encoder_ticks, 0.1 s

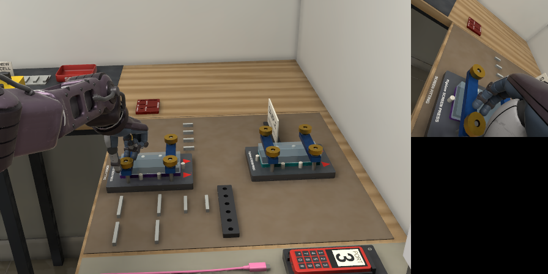R joints 89 79 -110 134 65 -40 17, 371 -190 65, -1 0 -100, 70 71 -1, 36, tips 13 16 104, 20 64 105, 5 64 105, -9 33 55, -18 33 50. Torso joints 617. Base. Camera 190 -968 537, 36 80 -48, 91 -42 -2
3062,2952,800,3577,2787,1593,2247,36,13,16,104,20,64,105,5,64,105,-9,33,55,-18,33,50,617,0,0,2048

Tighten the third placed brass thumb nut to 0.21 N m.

3091,2924,790,3482,3117,1590,1768,34,13,15,104,20,63,105,5,62,105,-8,34,55,-18,33,50,618,0,0,2048
